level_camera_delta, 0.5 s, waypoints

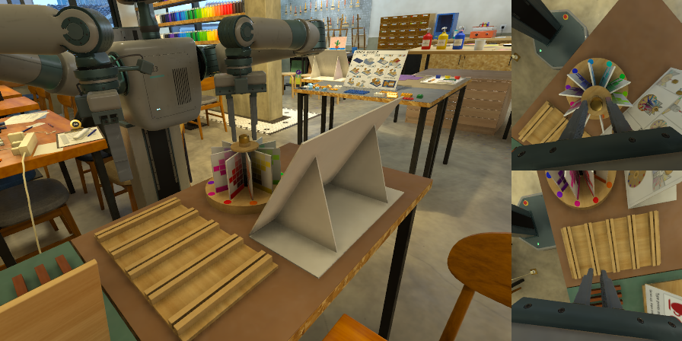R -281 242 536, 0 100 0, 45 0 -89, 18. L -47 257 771, 0 100 0, 99 0 11, 43. Base. Camera 431, -2 43 90, 100 6 0

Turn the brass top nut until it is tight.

R500500500500499500500 L520420520500500500500 B500500499
